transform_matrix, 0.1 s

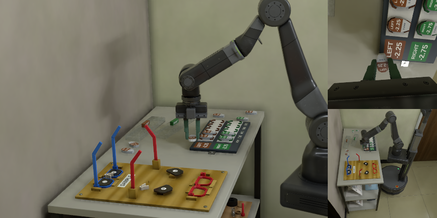R 499 135 56, -1 1 -100, -90 -44 0, 27. Base. Camera -450 1749 720, 53 -80 -29, -84 -54 -4
matrix: 0.437 -0.899 -0.005 0.499 -0.899 -0.437 0.006 0.135 -0.008 0.002 -1.000 0.056; gripper: 0.027
base: 0.000 0.000 0.000

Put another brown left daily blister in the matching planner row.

matrix: 0.007 -1.000 -0.001 0.504 -1.000 -0.007 -0.006 0.087 0.006 0.001 -1.000 0.060; gripper: 0.023
